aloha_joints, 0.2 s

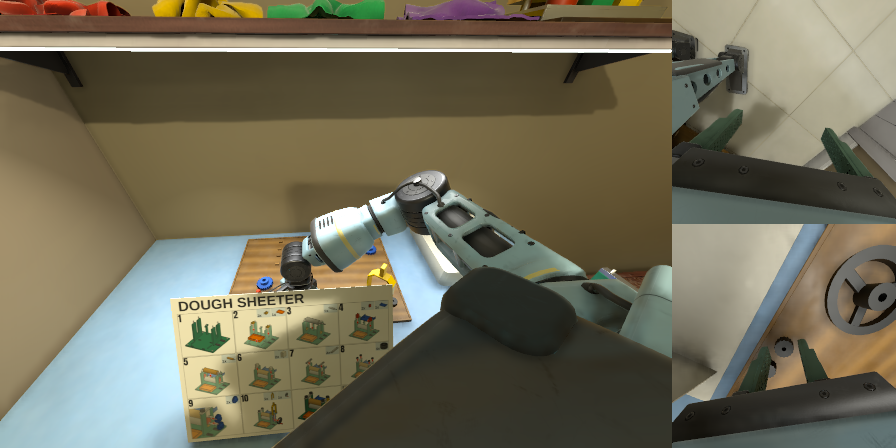R joints 99 31 -120 92 87 -60 -43, 462 -183 856, -1 0 -100, 96 27 -1, 39. L joints -5 16 -27 39 -160 18 -170, 14 323 417, -1 0 -100, 2 100 0, 110. Torso joints 502. Base. Camera 106 -49 1443, 67 -46 -59, -57 -82 0
[-0.096, 0.271, -0.467, 0.674, -2.786, 0.313, -2.973, 1.00, 1.736, 0.546, -2.086, 1.613, 1.524, -1.050, -0.756, 0.35, 0.502, 0.000, 0.000, 0.000]

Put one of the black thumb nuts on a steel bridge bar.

[-0.096, 0.271, -0.467, 0.674, -2.786, 0.313, -2.973, 1.00, 1.717, 0.539, -2.088, 1.597, 1.512, -1.038, -0.757, 0.35, 0.502, 0.000, 0.000, 0.000]
